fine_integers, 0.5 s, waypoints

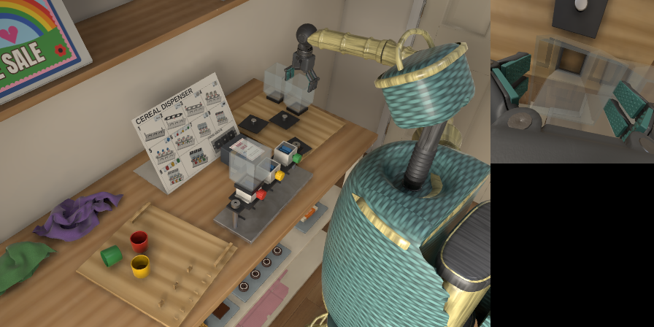R 840 -592 142, 0 1 -100, 100 5 0, 112. Base. Camera -203 785 1229, 52 -53 -67, -69 -72 3
83959,-59228,14240,-21640,-22683,-35,11170,0,0,0

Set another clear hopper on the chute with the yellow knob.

83886,-59232,13239,-21665,-22717,-67,7169,0,0,-3
